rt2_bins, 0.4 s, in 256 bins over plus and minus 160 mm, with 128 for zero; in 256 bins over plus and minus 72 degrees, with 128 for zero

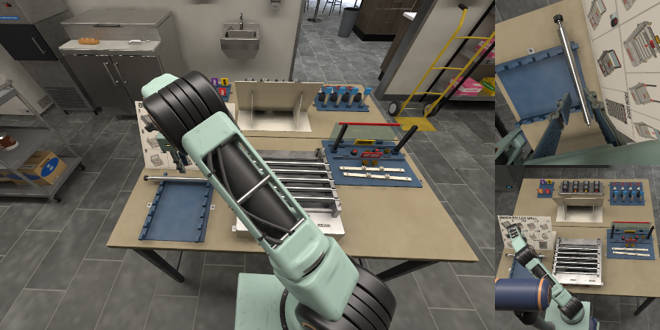R 487 420 119, -1 -1 -100, 100 1 -1, 31. Base. Head 3 50. Camera -3 140 715, 64 3 -76, 5 -100 0

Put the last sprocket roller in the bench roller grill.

0 128 135 117 128 128 128 198 128 128 128 128 128
